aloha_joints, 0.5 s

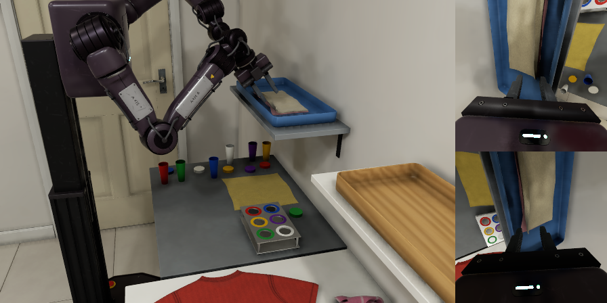R joints 23 2 -19 114 -5 -102 -68, 570 -102 450, 57 2 -82, 82 4 57, 36. L joints 122 28 -119 111 -64 -14 83, 561 105 450, 57 3 -82, -82 -4 -57, 36. Torso joints 931. Base. Camera 224 -1253 797, 16 89 -42, 98 -18 -1
[2.126, 0.486, -2.080, 1.943, -1.108, -0.239, 1.453, 0.33, 0.404, 0.032, -0.337, 1.998, -0.081, -1.780, -1.192, 0.33, 0.931, 0.000, 0.000, 0.000]

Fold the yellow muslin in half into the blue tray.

[2.239, 0.529, -2.020, 2.100, -1.206, -0.166, 1.568, 0.36, 0.401, 0.033, -0.362, 2.156, -0.065, -1.938, -1.187, 0.37, 0.931, 0.000, 0.000, 0.000]
